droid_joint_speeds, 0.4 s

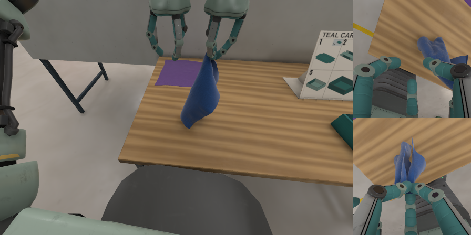R joints 126 12 -99 72 -100 123 -14, 503 -38 1102, 0 0 -100, -85 -52 0, 0, tips 0 -8 144, 0 2 147, -11 2 145. L joints 126 18 -100 77 -101 124 -14, 501 88 1103, 0 0 -100, 88 -48 0, 42, tips 0 29 147, 25 -15 146, -25 -15 146. Torso joints 245. Base. Head 9 49. Camera 103 12 1278, 65 10 -75, 15 -99 0

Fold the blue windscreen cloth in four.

[0.05, -0.03, 0.04, -0.06, 0.04, 0.04, 0.01, 0.88, 0.000, 0.000, 0.000, 0.000, 0.000, 0.000, 0.000, 0.000, 0.000, 0.03, 0.09, -0.05, 0.01, -0.01, 0.03, -0.10, 0.70, 0.000, 0.000, 0.000, 0.000, 0.000, 0.000, 0.000, 0.000, 0.000, 0.000, 0.000, 0.000, 0.000, 0.00, 0.00]
